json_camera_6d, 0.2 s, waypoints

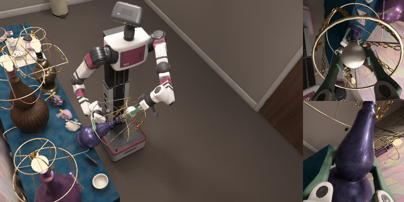R -303 183 1461, 29 69 -67, -63 -39 -67, 87. L -108 56 1348, -76 46 46, -25 44 -86, 58. Camera 1460, 12 -61 -78
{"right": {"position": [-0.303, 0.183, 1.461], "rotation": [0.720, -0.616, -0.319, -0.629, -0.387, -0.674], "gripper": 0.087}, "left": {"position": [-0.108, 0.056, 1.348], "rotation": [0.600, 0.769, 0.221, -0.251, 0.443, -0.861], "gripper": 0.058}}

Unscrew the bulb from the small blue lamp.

{"right": {"position": [-0.302, 0.179, 1.459], "rotation": [0.711, -0.626, -0.318, -0.636, -0.382, -0.670], "gripper": 0.078}, "left": {"position": [-0.107, 0.054, 1.348], "rotation": [0.644, 0.458, 0.612, 0.078, 0.757, -0.649], "gripper": 0.050}}
